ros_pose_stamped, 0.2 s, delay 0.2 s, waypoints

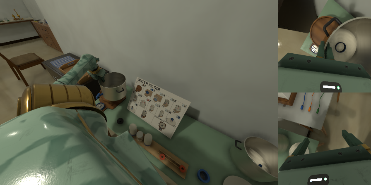R 336 -511 248, 42 -43 -80, -71 -70 1, 110. L 252 719 258, 26 22 -94, 60 -80 -2, 4. Base. Head 52 44. Camera 93 65 731, 44 56 -70, 79 -62 0
right_pose: {position: {x: 0.3360, y: -0.5110, z: 0.2483}, orientation: {x: 0.876, y: -0.363, z: 0.291, w: 0.124}}
right_gripper: {position: 0.1100}
left_pose: {position: {x: 0.2516, y: 0.7191, z: 0.2585}, orientation: {x: -0.936, y: -0.308, z: -0.160, w: 0.064}}
left_gripper: {position: 0.0044}
base: {forward: 0.0000, left: 0.0000, turn_left: 0.000}
head: {pan: 0.905, tilt: 0.776}

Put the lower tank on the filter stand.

right_pose: {position: {x: 0.3357, y: -0.5113, z: 0.2484}, orientation: {x: 0.876, y: -0.364, z: 0.291, w: 0.124}}
left_pose: {position: {x: 0.2242, y: 0.7777, z: 0.2126}, orientation: {x: -0.891, y: -0.422, z: -0.148, w: 0.078}}
left_gripper: {position: 0.0000}
base: {forward: 0.0001, left: -0.0005, turn_left: 0.000}
head: {pan: 0.892, tilt: 0.781}
